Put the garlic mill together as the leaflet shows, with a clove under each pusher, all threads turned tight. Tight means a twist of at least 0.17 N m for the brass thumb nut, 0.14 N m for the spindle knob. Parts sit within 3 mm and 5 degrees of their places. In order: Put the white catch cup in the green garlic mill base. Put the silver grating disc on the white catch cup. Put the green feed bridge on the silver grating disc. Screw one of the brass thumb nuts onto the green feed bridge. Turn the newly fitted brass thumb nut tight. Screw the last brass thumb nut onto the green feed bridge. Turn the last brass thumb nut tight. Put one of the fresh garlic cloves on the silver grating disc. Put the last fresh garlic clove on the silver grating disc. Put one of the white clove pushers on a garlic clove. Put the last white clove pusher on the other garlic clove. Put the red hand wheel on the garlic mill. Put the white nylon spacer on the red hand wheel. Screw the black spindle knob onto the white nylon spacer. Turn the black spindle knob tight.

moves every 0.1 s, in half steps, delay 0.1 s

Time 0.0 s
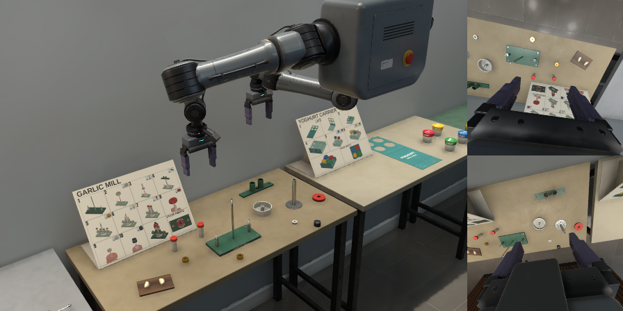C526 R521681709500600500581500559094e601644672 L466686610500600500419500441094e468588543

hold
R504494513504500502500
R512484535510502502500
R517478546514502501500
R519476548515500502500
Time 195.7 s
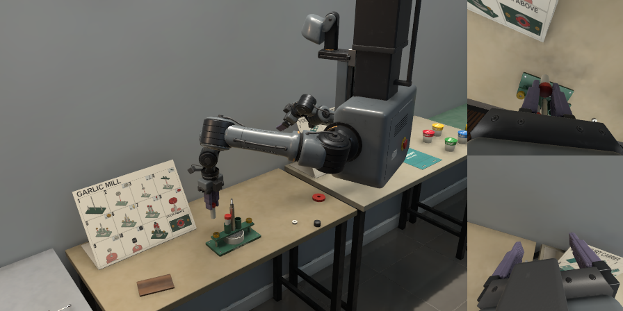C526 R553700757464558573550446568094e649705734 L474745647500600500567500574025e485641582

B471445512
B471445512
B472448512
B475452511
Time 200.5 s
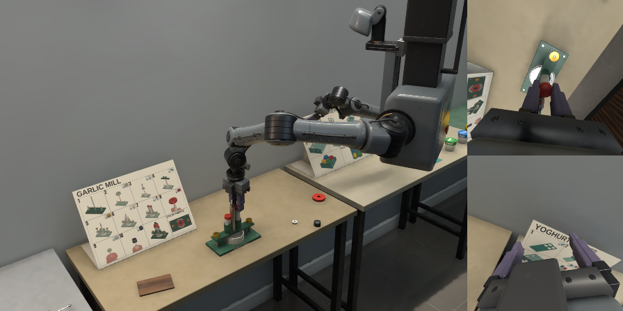C526 R586699777459558570545446571094e686705762 L496743637500600500578500437025e533639582

L500508500501500499500
L500514500
L501514499
L500512500501500501500
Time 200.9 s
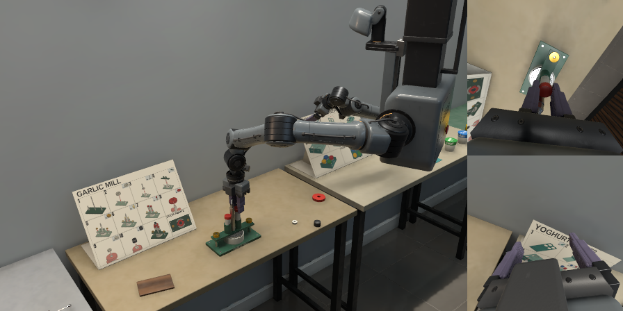C526 R586699777459558570545446571094e686705762 L496745637501600501578500437025e533640582

L500508500
hold
hold
L500502500500500500540
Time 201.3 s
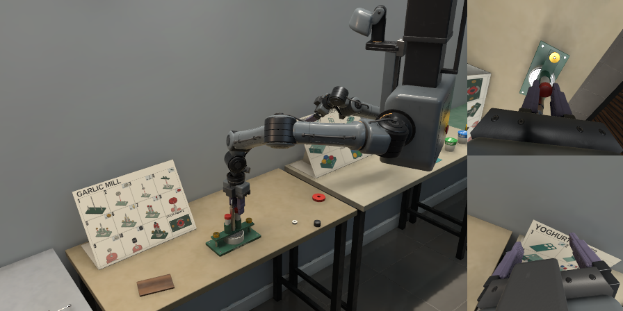C526 R586699777459558570545446571094e686705762 L496746637500600501578501437025e533641582

L500502500500500500540
L500500500500500500540
L500500500500500500540
L500500500500500500540
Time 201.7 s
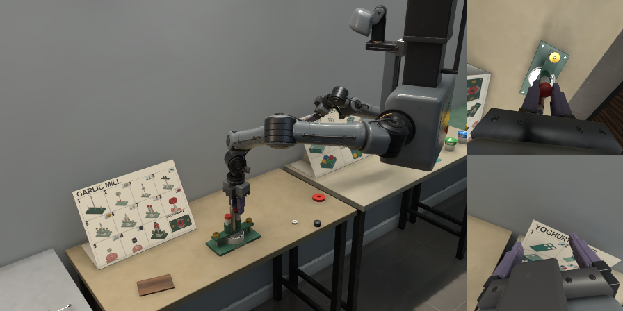C526 R586699777459558570545446571094e686705762 L496746637500600501578501437032e533641582

L500500500500500500539
hold
hold
hold
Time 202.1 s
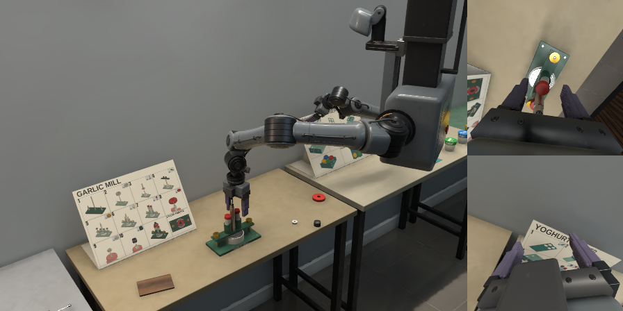C526 R586699777459558570545446571094e686705762 L496746637500600501578501437069e533641582

hold
L500498500
L500482500
L501468501
